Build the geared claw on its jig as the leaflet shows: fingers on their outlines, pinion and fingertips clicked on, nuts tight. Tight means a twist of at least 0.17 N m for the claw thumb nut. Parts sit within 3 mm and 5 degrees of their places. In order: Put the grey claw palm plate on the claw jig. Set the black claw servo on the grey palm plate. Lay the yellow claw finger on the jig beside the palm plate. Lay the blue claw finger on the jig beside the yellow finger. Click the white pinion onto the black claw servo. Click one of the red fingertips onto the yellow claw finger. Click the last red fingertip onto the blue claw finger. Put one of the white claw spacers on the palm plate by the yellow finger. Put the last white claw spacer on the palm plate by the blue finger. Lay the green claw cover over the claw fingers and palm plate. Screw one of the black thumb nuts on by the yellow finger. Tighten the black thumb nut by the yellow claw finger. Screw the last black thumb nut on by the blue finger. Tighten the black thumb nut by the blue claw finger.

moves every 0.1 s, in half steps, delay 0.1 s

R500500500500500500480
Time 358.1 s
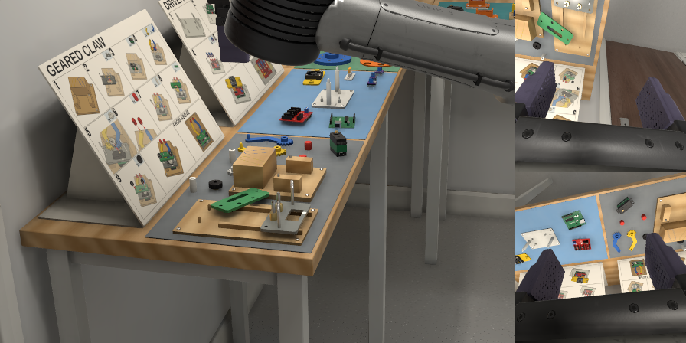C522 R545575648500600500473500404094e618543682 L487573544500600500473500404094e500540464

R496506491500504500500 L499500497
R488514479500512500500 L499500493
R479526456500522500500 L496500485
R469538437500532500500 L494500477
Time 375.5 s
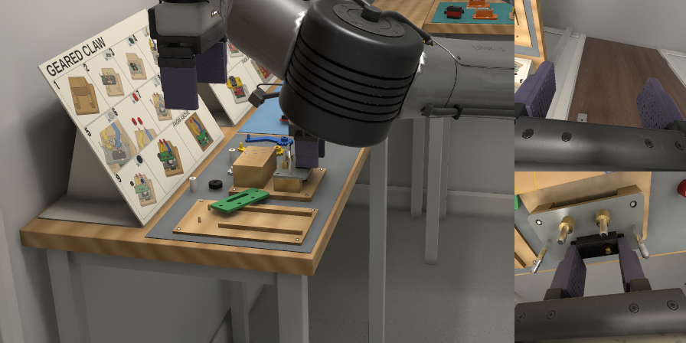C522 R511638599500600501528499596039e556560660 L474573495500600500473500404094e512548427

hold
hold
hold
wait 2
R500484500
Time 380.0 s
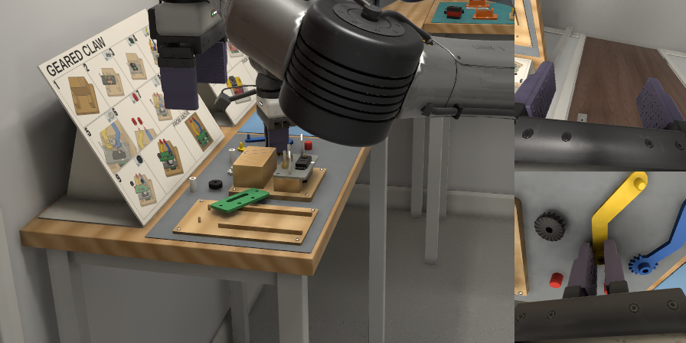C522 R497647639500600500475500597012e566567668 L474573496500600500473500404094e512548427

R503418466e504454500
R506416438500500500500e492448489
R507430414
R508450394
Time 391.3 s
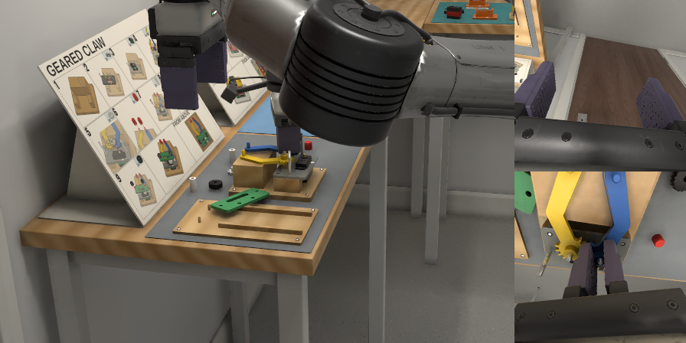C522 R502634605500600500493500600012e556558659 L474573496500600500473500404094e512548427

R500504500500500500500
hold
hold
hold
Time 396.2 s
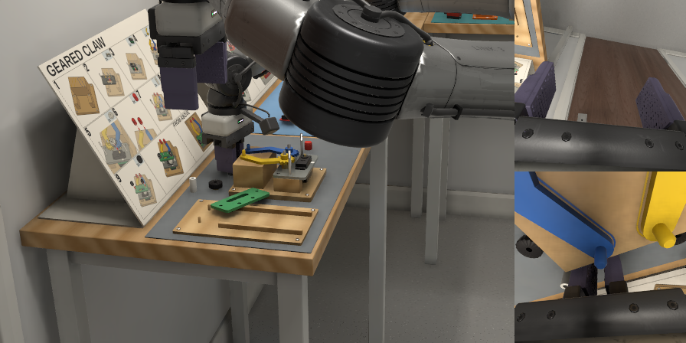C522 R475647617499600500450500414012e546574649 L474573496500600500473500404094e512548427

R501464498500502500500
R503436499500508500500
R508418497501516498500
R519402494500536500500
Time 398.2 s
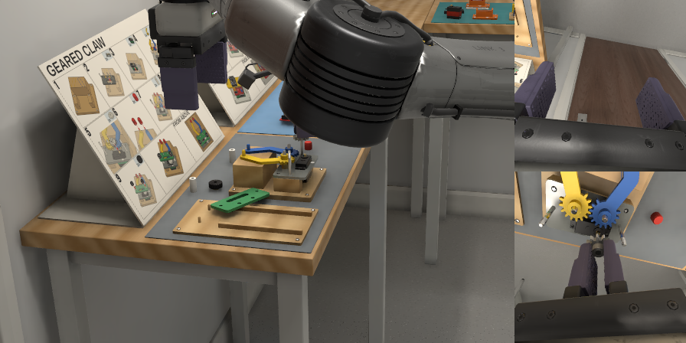C522 R510628603500600500483500599012e560553662 L474573495500600500473500404094e512548427

R503518499
hold
hold
hold
R500500500
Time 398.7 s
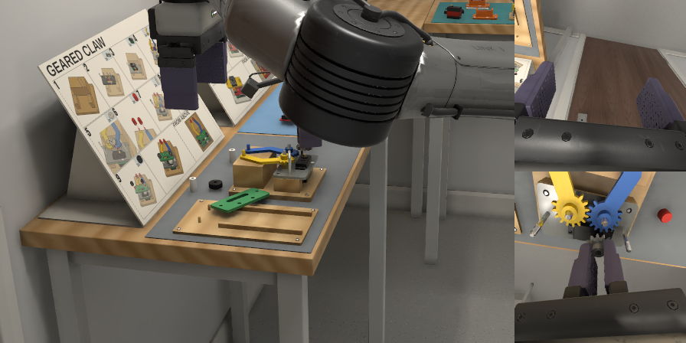C522 R511631603500600500488500599012e559556662 L474573496500600500473500404094e512548427

R500504500e497494496
R500506500
R500506500
R502508501
R502508501
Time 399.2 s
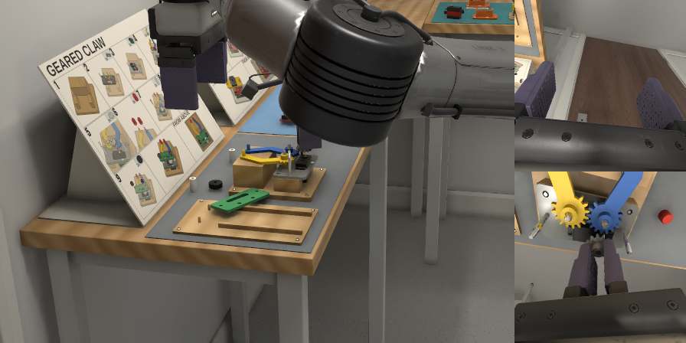C522 R511632603500600500488500599012e559555662 L474573496500600500473500404094e512548427

R500508500500502500500
R500508500
R500508500500500500500
hold
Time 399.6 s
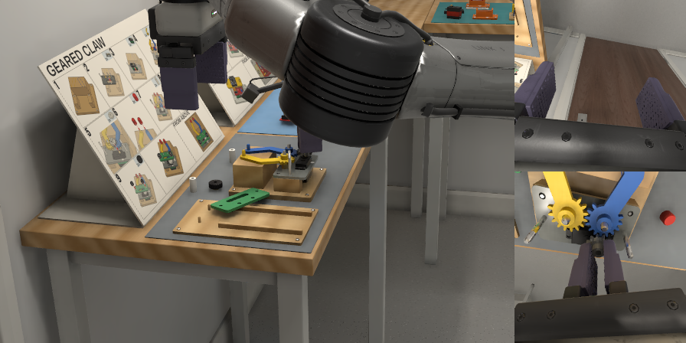C522 R511634603500600500489500599012e559556662 L474573496500600500473500404094e512548427

hold
hold
R498502499
R500506500
R500510500
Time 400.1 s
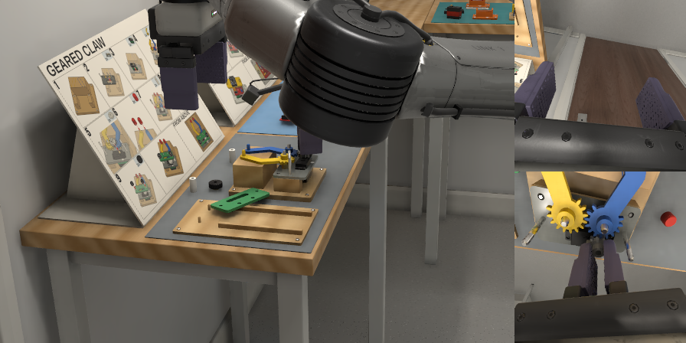C522 R511634603500600500489500599012e559556661 L474573496500600500473500404094e512548427

R500512500
R500516500
R500520500
R500522500
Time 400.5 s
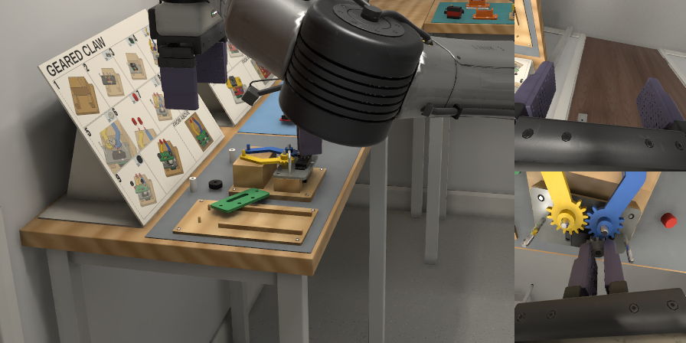C522 R511635603500600500488500599012e558557661 L474573496500600500473500404094e512548427

hold
R500516500
R500512500
R500508500
R500502500
hold
R500500500
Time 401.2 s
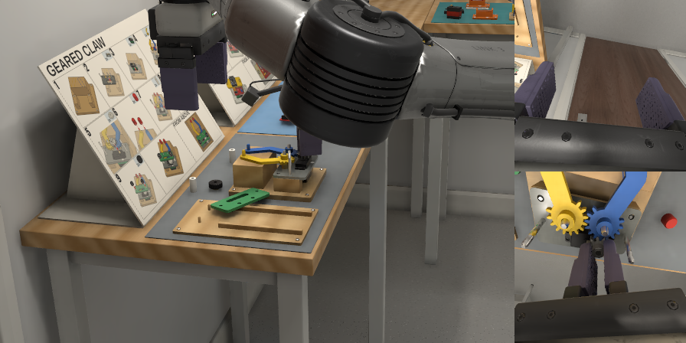C522 R511635603500600500488500599012e558557662 L474573496500600500473500404094e512548427

hold
hold
R500502500500500500510
R500502500500500500508
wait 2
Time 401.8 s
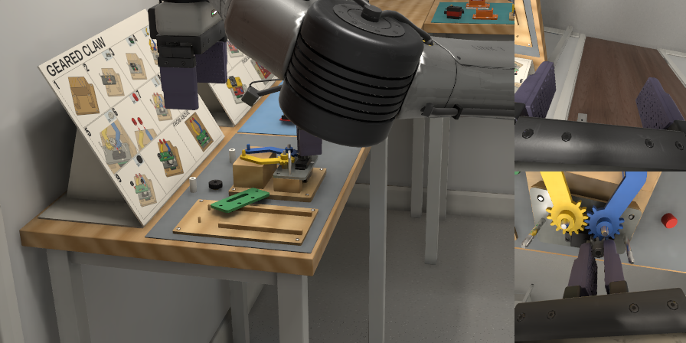C522 R511635603500600500488500599016e558557662 L474573496500600500473500404094e512548427

hold
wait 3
R500486500
R502468501
R500444509500494500500
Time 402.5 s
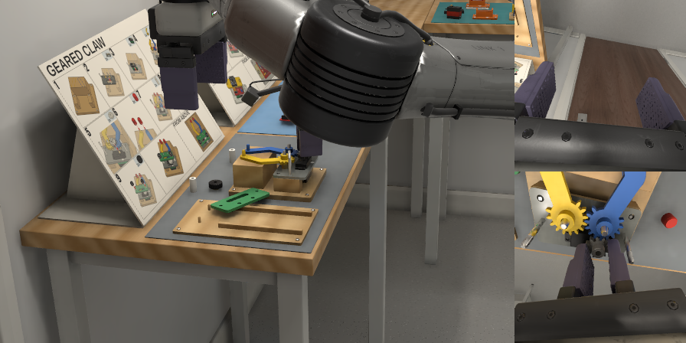C522 R511634603501600500489500599020e559557662 L474573495500600500473500404094e512548427

R499436524500482500511
R495456560500454500500
R493492590500428500500e552500539
R495532600500420500500
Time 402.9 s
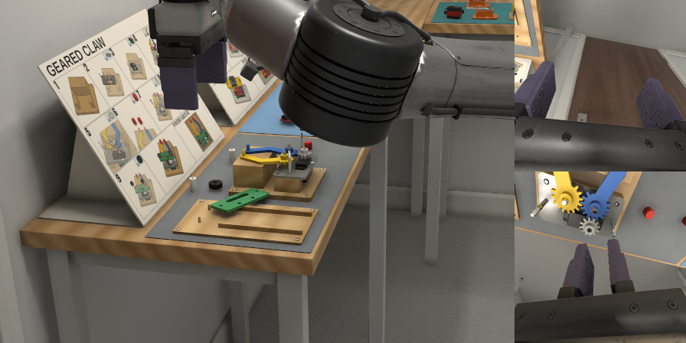C522 R511623608500600500474500597020e564552665 L474573495500600500473500404094e512548427

R495554587500430500500
R497560555500454500500
R496550525500478500500
R498528508
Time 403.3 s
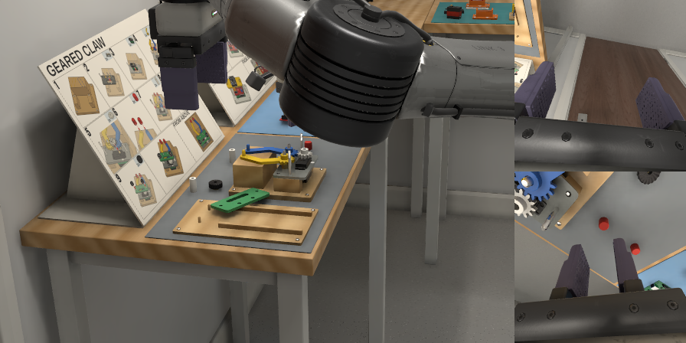C522 R510632626500600500433501574031e572558671 L474573496500600500473500404094e512548427

R499510502
R500500500
hold
R498504499
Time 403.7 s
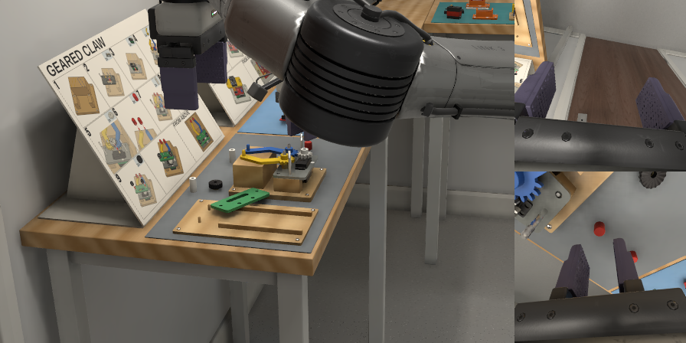C522 R510636627500600500431500572031e571559671 L474573496500600500473500404094e512548427

R496520496500498500500
R494536495
R496546494
R497544496
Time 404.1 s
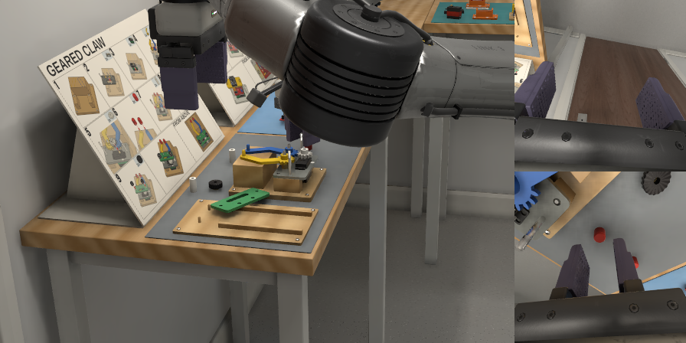C522 R509639626500600500430500572031e570561670 L474573496500600500473500404094e512548427

R498538499
R500530500e490506493
R500518500e493502496 Le500500500
R500506500
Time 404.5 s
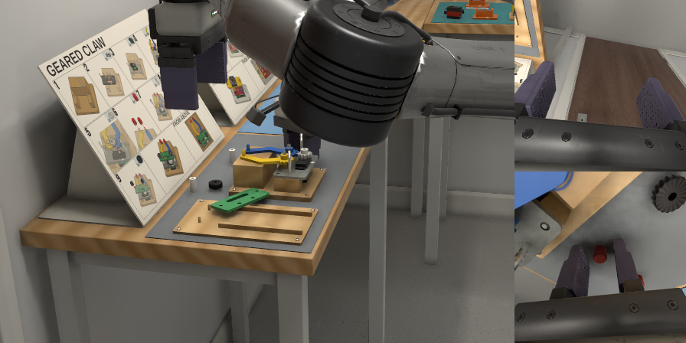C522 R509647626500600500430500572031e568565669 L474573496500600500473500404094e512548427

hold
R500502500500500500469
hold
hold
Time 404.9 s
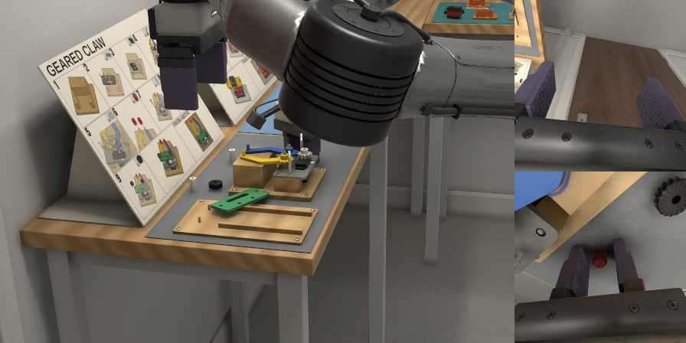C522 R509648626500600500430500572031e567565669 L474573496500600500473500404094e512548427

R500500500
hold
hold
hold
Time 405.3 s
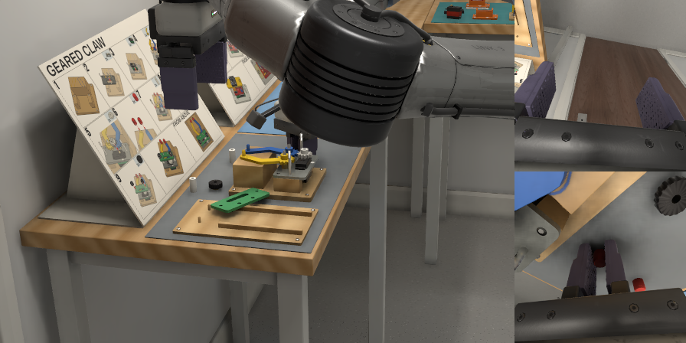C522 R509648626500600500430500572014e567565669 L474573496500600500473500404094e512548427

hold
R500486500
R498470499
R489450490
R478438480
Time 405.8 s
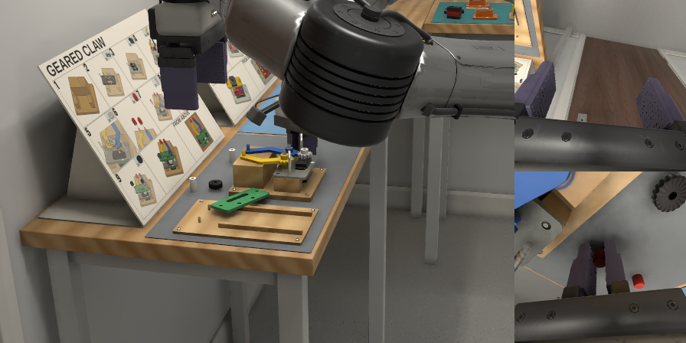C522 R509646626500600500430500572014e568564669 L474573495500600500473500404094e512548427

R460434464
R444442452
R434454440
R429466436
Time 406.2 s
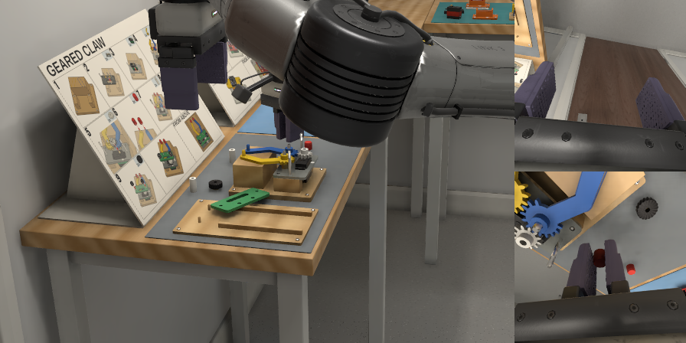C522 R501633619500600500430500572014e563559665 L474573496500600500473500404094e512548427

R431478437e437490438
R434488440
R447496454
R464504469
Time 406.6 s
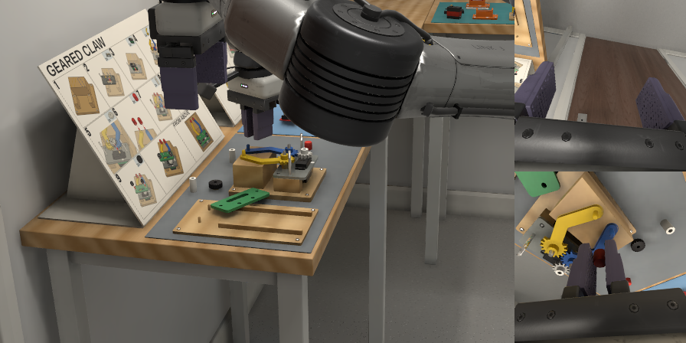C522 R487628607501600500430501572014e550557653 L474573496500600500473500404094e512548427

R483508485
R494508495
hold
hold
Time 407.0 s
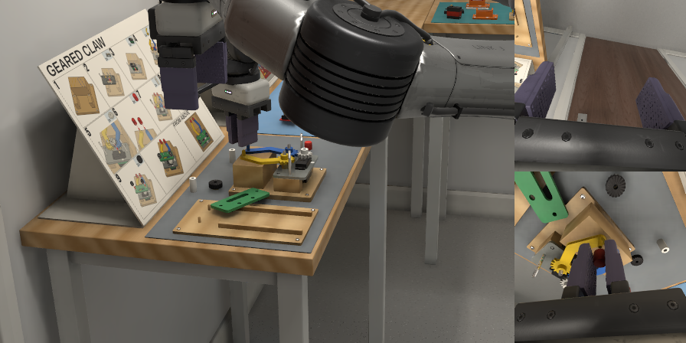C522 R482629602500600500430500572014e545558648 L474573496500600500473500404094e512548427

hold
R500502500
R501504498
R501508498
R501508498
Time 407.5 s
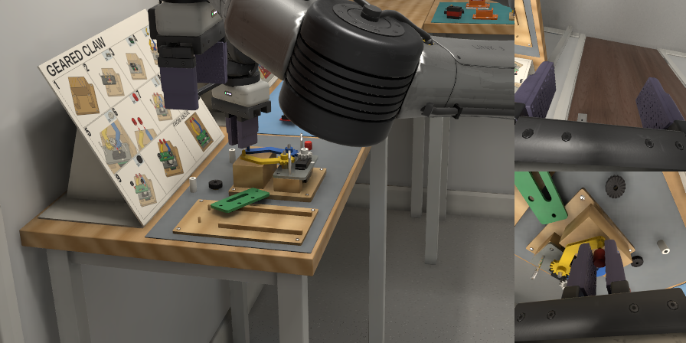C522 R482629602500600500430500572014e545559648 L474573496500600500473500404094e512548427

R498508499
R498508499
R500510500
R500512500
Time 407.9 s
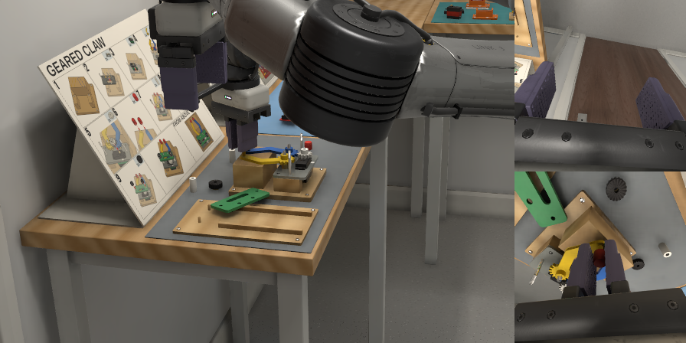C522 R482631602500600500430500572014e545560647 L474573496500600500473500404094e512548427

R500512500
R500510500
R500506500
hold
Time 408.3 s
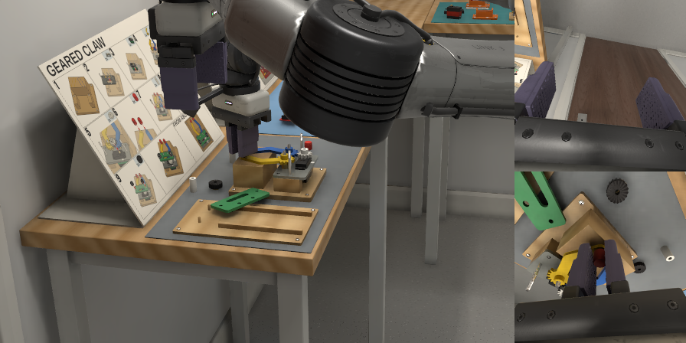C522 R482633602500600500430500572014e545561647 L474573495500600500473500404094e512548427

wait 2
R500502500
R500506500
R500510500
R501512498
R501516498
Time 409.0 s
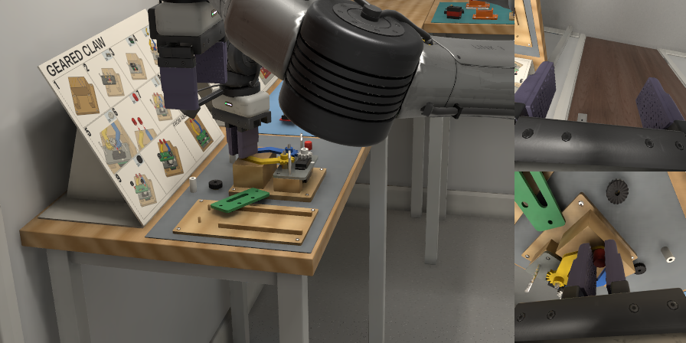C522 R482634602500600500430500572014e545561647 L474573496500600500473500404094e512548427

R501520498
R501522498
R502522501
R502518501
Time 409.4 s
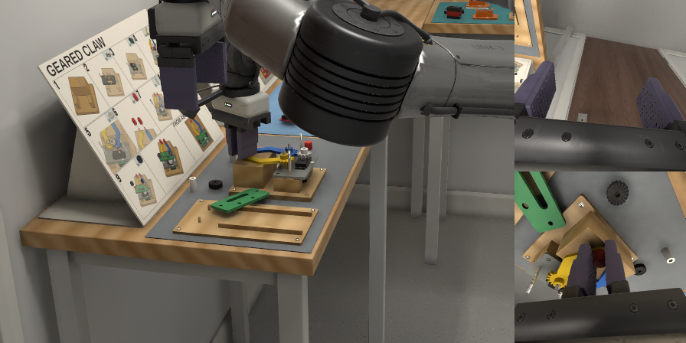C522 R482634602500600500430500572014e545562647 L474573496500600500473500404094e512548427

R502514501
R502510501
R502504501
R502502501
hold
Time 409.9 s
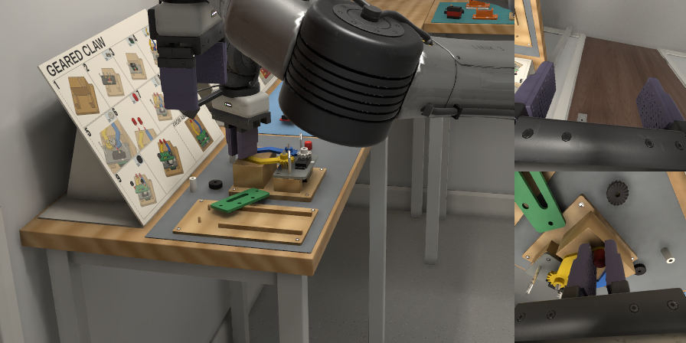C522 R482634602500600500430500572014e545562647 L474573495500600500473500404094e512548427

hold
R502502501500500500510
R502502501500500500508
hold
hold
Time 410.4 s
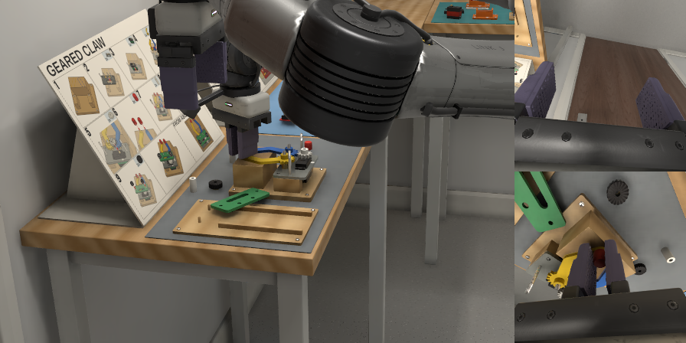C522 R482634602500600500430500572017e545562647 L474573496500600500473500404094e512548427

hold
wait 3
R500488500
R501474503
R513466520
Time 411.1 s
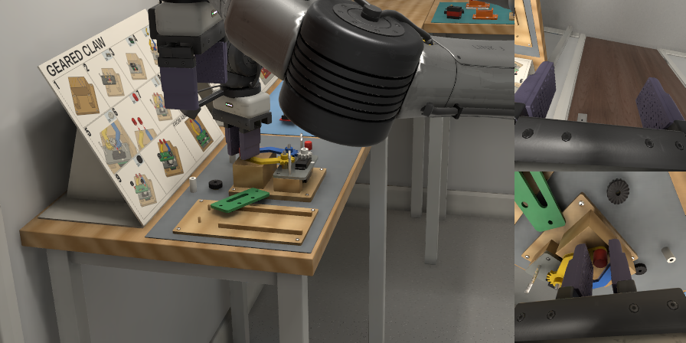C522 R482634602500600500430500572022e545561648 L474573495500600500473500404094e512548427

R529470541500500500509
R548484566
R557496582e564486565
R564506587
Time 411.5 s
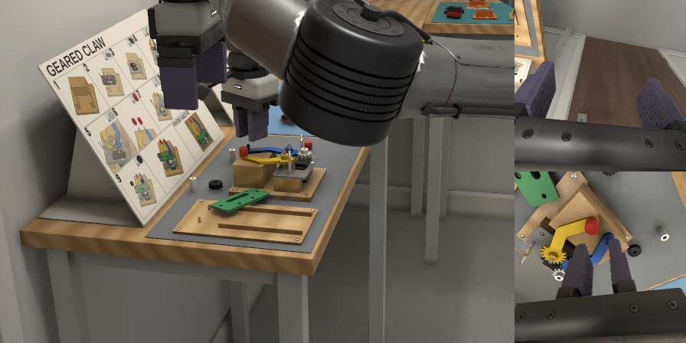C522 R486628607500600500430500572022e551558655 L474573495500600500473500404094e512548427

R564508587
R562514587
R562518587
R559522583
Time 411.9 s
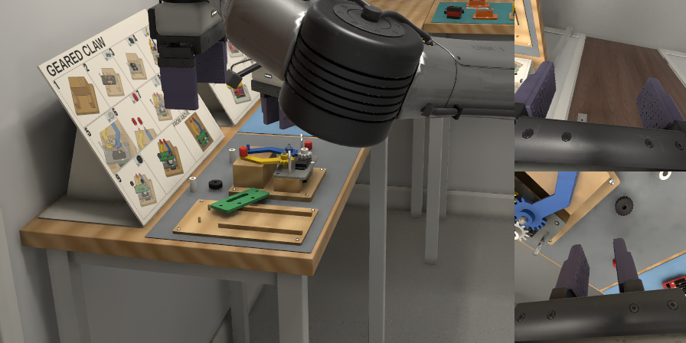C522 R500629627500600500430500572031e567557668 L474573496500600500473500404094e512548427

R556524577e566504537
R541524556e549508527
R526520537e532506516
R512514517e514506507
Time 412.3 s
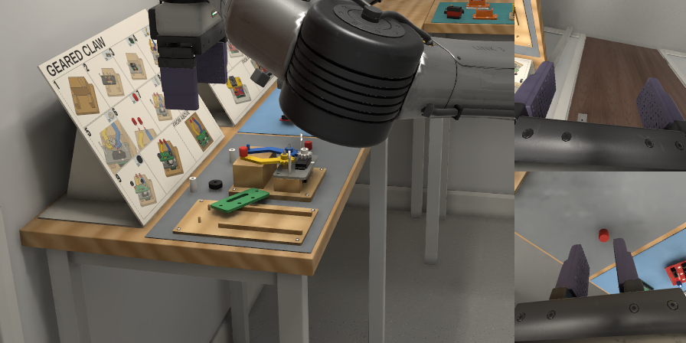C522 R511634642500600500430500572031e580559676 L474573496500600500473500404094e512548427

R504506506502500501500
hold
hold
R497518496
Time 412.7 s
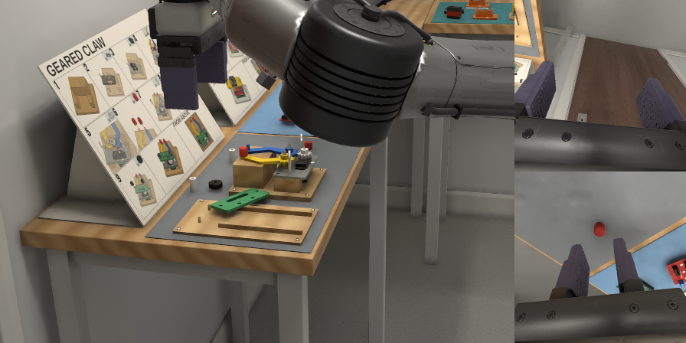C522 R513636645499600500430499572031e582560677 L474573495500600500473500404094e512548427

R494538495
R494548495499500497500
R496544496
R498538499500500500500
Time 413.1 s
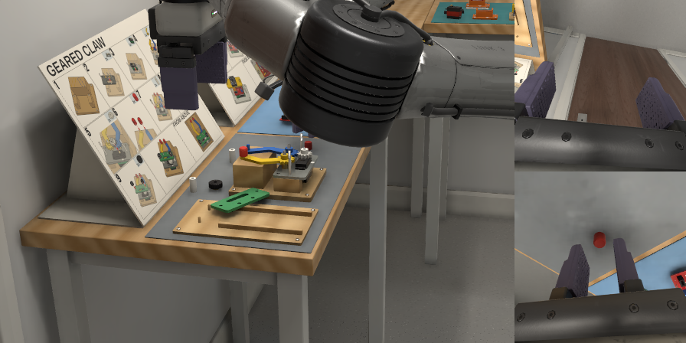C522 R512642644500600500430500572031e580563676 L474573495500600500473500404094e512548427

R500532500
R500518500
hold
hold
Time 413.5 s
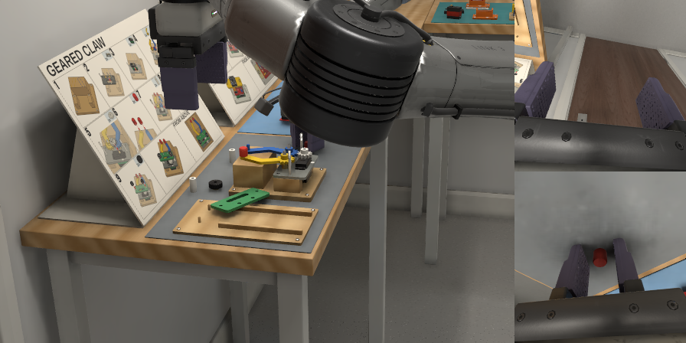C522 R512648644500600500430500572031e578566675 L474573496500600500473500404094e512548427

R500498500500500500469
hold
hold
hold
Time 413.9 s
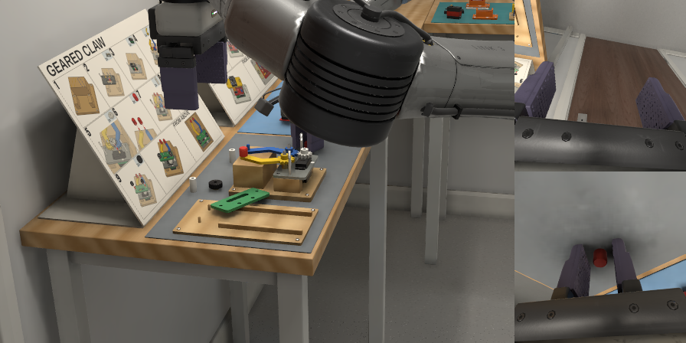C522 R512648644500600500430500572024e578566675 L474573496500600500473500404094e512548427

hold
hold
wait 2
R499486497
R495472493
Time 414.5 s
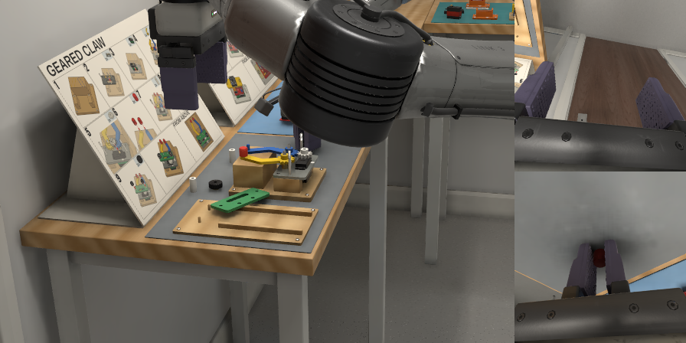C522 R512648644500600500430500572014e578566675 L474573496500600500473500404094e512548427

R478458476500496500500
R462452454500492500500
R448450434500490500500e442472464
R440452423500490500500
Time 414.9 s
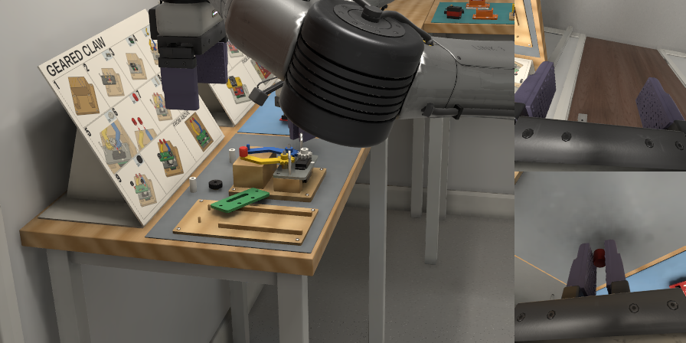C522 R508641639500600500428500570014e575563674 L474573496500600500473500404094e512548427

R437456420500488500500
R435462419500488500500
R435468419500488500500
R436474421500488500500
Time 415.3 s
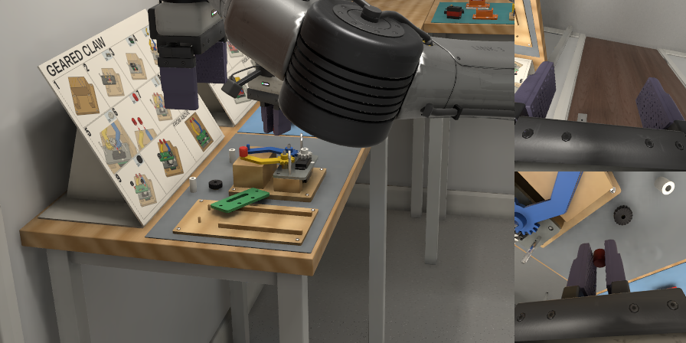C522 R497632625500600500424500565014e561559664 L474573496500600500473500404094e512548427

R450486435500490500500
R466498456
R484504479499498502500
R495506493
